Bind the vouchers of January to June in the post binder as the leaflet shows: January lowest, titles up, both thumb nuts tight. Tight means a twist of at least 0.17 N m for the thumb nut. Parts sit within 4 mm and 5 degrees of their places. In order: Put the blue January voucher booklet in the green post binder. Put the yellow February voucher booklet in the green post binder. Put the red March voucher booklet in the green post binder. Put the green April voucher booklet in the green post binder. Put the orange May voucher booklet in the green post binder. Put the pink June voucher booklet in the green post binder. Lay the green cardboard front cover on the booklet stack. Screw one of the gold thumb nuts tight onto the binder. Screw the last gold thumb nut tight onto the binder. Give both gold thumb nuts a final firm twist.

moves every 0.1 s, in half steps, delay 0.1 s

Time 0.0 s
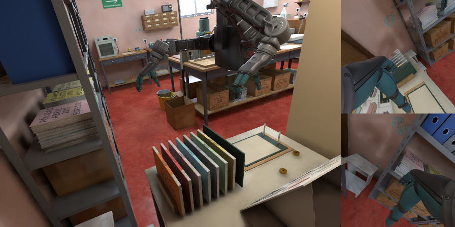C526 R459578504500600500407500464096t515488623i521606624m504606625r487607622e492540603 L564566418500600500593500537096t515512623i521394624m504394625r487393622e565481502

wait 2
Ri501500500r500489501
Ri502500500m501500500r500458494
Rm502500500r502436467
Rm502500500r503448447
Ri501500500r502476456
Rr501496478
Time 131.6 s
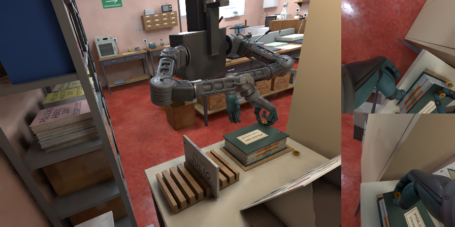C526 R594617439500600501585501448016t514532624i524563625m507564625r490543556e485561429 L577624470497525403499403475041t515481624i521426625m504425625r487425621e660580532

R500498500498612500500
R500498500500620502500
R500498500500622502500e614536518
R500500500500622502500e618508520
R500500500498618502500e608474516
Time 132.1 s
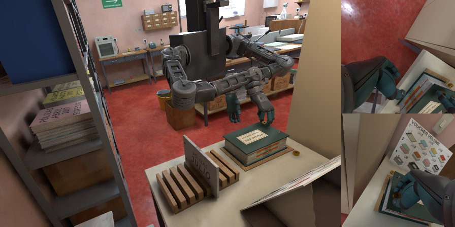C526 R595617439501600501497501400016t515532624i524563625m507564625r490543556e510567432 L577624470497525403499403475041t515481624i521426625m504425625r487425621e659580532

R498498500498578504500e576468512
R498498500498532504500
hold
hold
R498498500500496500500t502514496i499493498m499492497e496490496
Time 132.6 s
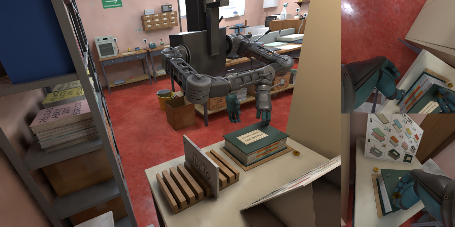C526 R595617439500600500462500407016t515532624i524563625m507564625r490543556e519563433 L577624470497525403499403475041t515481624i521426625m504425625r487425621e659580532

R498498500500486500500t501505499i499497499m500497499e492480492
R498498498500450500500t500499500i500501500m500501500
R498498500500412502500t499497500i500503500m500503500e434464476
R498498500500392502500t499496500i500505500m500505500
R498498500500390500500t499494500i500507500m500506500r500499504e402462480
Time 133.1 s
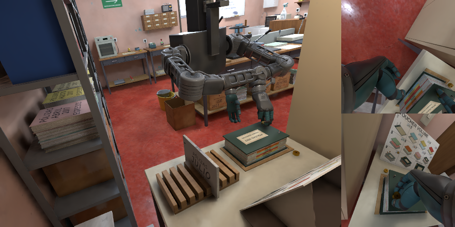C526 R594617439499600500525500403024t515528624i524567625m507567625r490543556e508556429 L577624470497525403499403475041t515481624i521426625m504425625r487425621e660580532

R498498500502390500500r500499505
R500498500502390500500i500503500r500499506
R500498500500394500500r500499505e418480500
R500500500500402498500i500499500r500499505
R500500498502412498500
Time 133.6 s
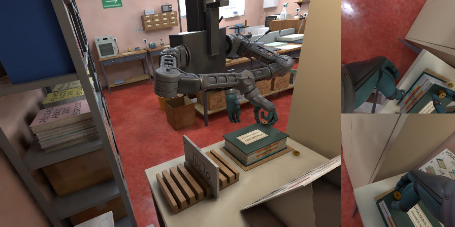C526 R594616439499600499589501455032t515523624i524571625m507571625r490541564e486550428 L577624470497525403499403475041t515481624i521426625m504425625r487425621e660580532

R500500498502422500500e478472500
R500498498502428500500
R502498498502432500500
R502498498502434500500
R502500498500432498500
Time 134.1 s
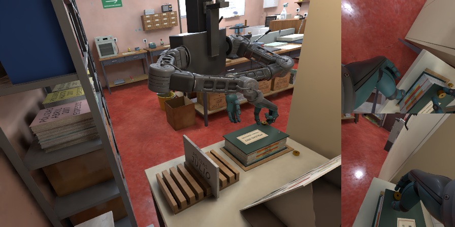C526 R594616439499600500598501519032t515523624i524570625m507571625r490541566e484546428 L577624470497525403499403475041t515481624i521426625m504425625r487425621e660581532

R502500500500428498500e518554502
R502502500500418500500e534578506
R500504500502406502500
R502504498500396500500
R502500498500392500500
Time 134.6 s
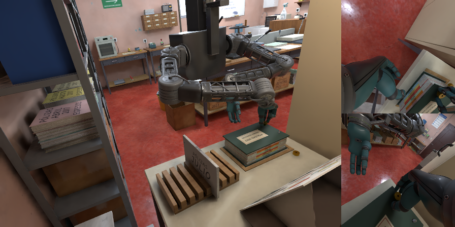C526 R595617439500600500548500587032t515523624i524570625m507571625r490541566e496560429 L577624470497525403499403475041t515481624i521426625m504425625r487425621e659579532

R502502498500390500500
R502500500500394502500e608482514
R502500500498428502500
hold
hold
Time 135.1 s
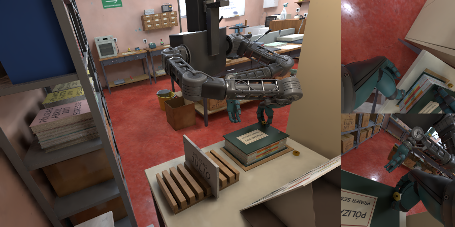C526 R595617439500600501489499599032t515523624i524570625m507571625r490541566e516558431 L577624470497525403499403475041t515481624i521426625m504425625r487425621e660580532

hold
Rt500504500i500495500m500496500
R502500498500502500500t500512500i500488500m500489500
R500500498500504500500m500489500
R498500498500508500500t500503500i500498500m500499500
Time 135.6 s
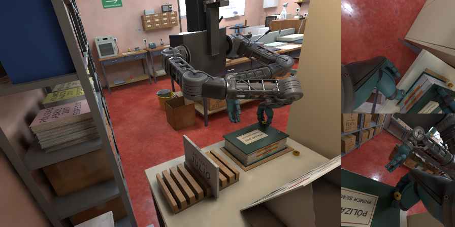C526 R595617439500600500491500600018t515530625i524563626m507563625r490541566e516558431 L577624470497525403499403475041t515481624i521426625m504425625r487425621e660580532

R498500500500512500500t501508497i499497498m499499498r500500498
R498502498500524500500t502516494i498493497m499496497r500500497
R498502500498560500500t503518494i498491497m499493497e442500488
R498500502498598500500t503512497i499492498m500494499r500500497
R496500502500616498500t503513496i498491497m500494498r500500497e388494488
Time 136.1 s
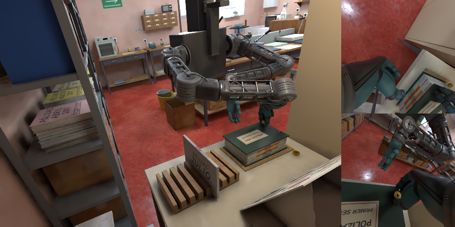C526 R595617438499600499533501594017t514532624i524563625m506563624r490541562e504559429 L577624470497525403499403475041t515481624i521426625m504425625r487425621e660580532

R496500502500616498500t504517495i498490497m500493498
R498500502500600498500t504518494i498489497r500500497e424454494
R498500502502582498500e452426494
R498500502502574498500m500493497r500501497e470420496
R498500502500570498500
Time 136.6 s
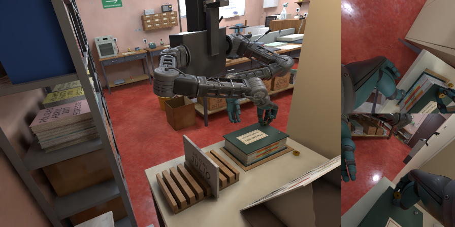C526 R594617439500600500595500530016t514532624i524563626m506563625r490541558e487546427 L577624470497525403499403475041t515481624i521426625m504425625r487425621e660580532

R498500502500564500500e494446502
R498500502500560500500r500501499
R498500502498560502500
R498500502498564502500
R498500502498572500500
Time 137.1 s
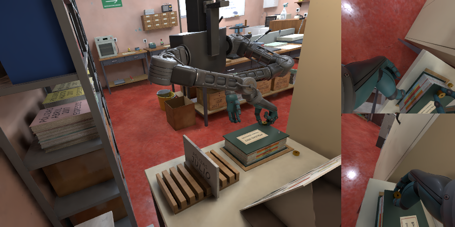C526 R594617439499600500598501481016t514532624i524563626m506563625r490542556e486539428 L577624470497525403499403475041t515481624i521426625m504425625r487425621e660580532

R498500502498578498500
R500500502498588500500e546520496
R500500502500604500500
R500500500500618500500e594520502
R500500500498624500500
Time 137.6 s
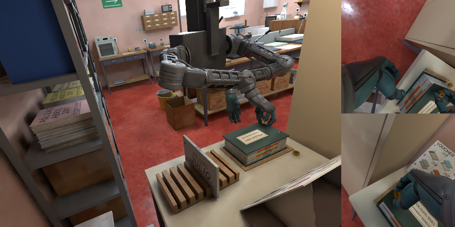C526 R594617439501600501550501413016t514532624i524563626m506563624r490542556e499545427 L577624470497525403499403475041t515481624i521426625m504425625r487425621e659580532

R502498500498624502500e614528518
R502500500498622502500e608516524
R500498500498600504500e588494524
R500498500498554504500
hold
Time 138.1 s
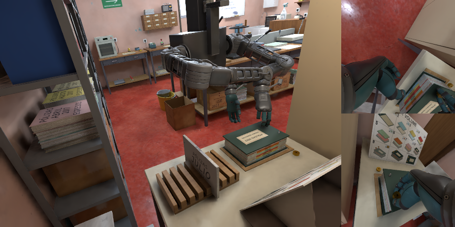C526 R595617439500600500463500407016t514532624i524563626m506563624r490542556e522548432 L577624470497525403499403475041t515481624i521426625m504425625r487425621e659580532

Rt504515495m500494498r500501499
Rt503511497i498491497m500496499
Rt502506498i499495498m500498499
R498500500500496500500t500501500i500499500m500500499r500499501
R498500500500474500500t499499500i500502500m500502500e480482492
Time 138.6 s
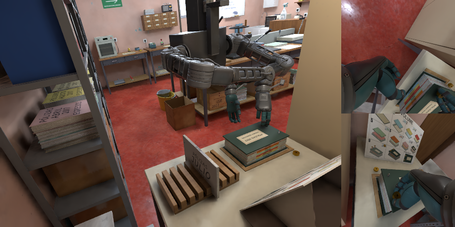C526 R595617439500600500464500407018t515530624i524564626m506563624r490543556e522548432 L577624470497525403499403475041t515481624i521426625m504425625r487425621e660580532

R498498498500434500500t499497500i500504500m500504500
R498498498500402500500t499494500i500508500m500507501r500499502e428462480
R498498500500390500500t500493500i500506500m500507501r500499505
R500498500502388500500t500495500m500504501r500498506
R500498500502388500500i500500499m500501500r500499506e404478492
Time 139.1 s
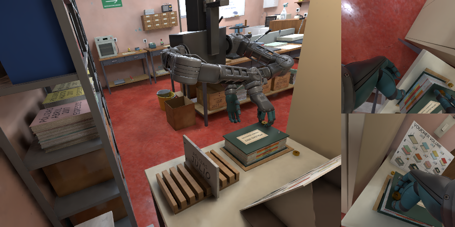C526 R594617439499600500542500409033t515523624i524571626m506571625r490541561e504540428 L577624470497525403499403475041t515481624i521426625m504425625r487425621e660579532

R498498500500392500500r500499505
R498498500500398500500e430476502
R500500500502406500500e454464504
R502498498502422498500
R502498498502438498500
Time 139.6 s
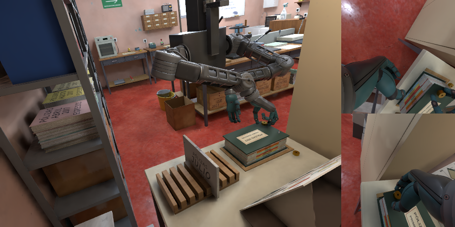C526 R594616439499600499597501474033t514523624i524571625m506570625r490540566e489533428 L577624470497525403499403475041t515481624i521426625m504425625r487425621e660579532

R500500498502446500500e500476504
R500498498502448500500
R502498498500448500500e498518498
R502500500500446498500e488556494
R500502500500446500500e488578492
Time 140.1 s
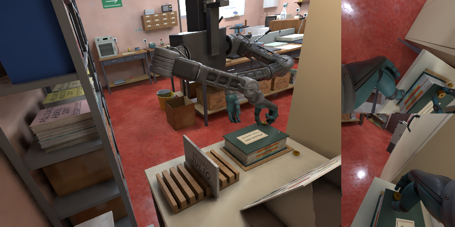C526 R594616439499600500598501522033t514523624i524571625m506570625r490540566e488535428 L577624470497525403499403475041t515481624i521426625m504425625r487425621e660580532

R500500500500444500500e496582496 Le498498500
R502500498500432500500e514588500
R500504498500414500500
R500500498502400500500
R502502498500392500500
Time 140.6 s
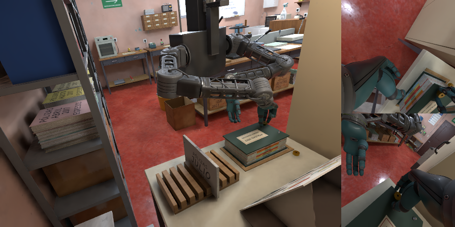C526 R594617439499600500562500578033t514523624i524571625m506570625r490540566e495554428 L577624470497525403499403475041t515481624i521426625m504425625r487425621e659579532

R504502500500390500500
R504502502500388500500
R502502500500412502500e586496518
R502500498498456502500
R500500496496488502500
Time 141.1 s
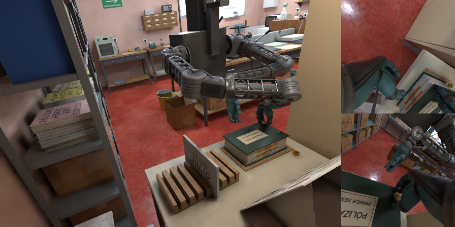C526 R595617439500600501488499599033t514523624i524571625m506570625r490540566e516556431 L577624470497525403499403475041t515481624i521426625m504425625r487425621e659580532

hold
hold
Rt501511500i499490500m500489500
R500500500500502500500
R500500500500506500500t500511500i500489500m500490500
